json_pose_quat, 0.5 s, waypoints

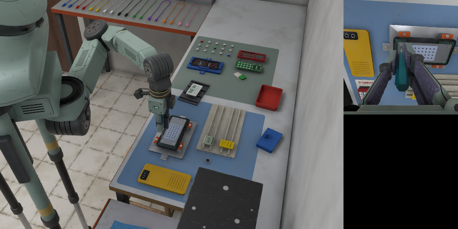R 511 18 113, 0 0 -100, 46 89 0, 12. Base. Camera 402 -781 926, 13 72 -69, 98 -19 -1
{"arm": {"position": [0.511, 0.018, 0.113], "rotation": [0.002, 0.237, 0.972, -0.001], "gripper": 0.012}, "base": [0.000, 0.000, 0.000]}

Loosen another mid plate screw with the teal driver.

{"arm": {"position": [0.512, 0.018, 0.100], "rotation": [0.002, 0.236, 0.972, -0.001], "gripper": 0.000}}
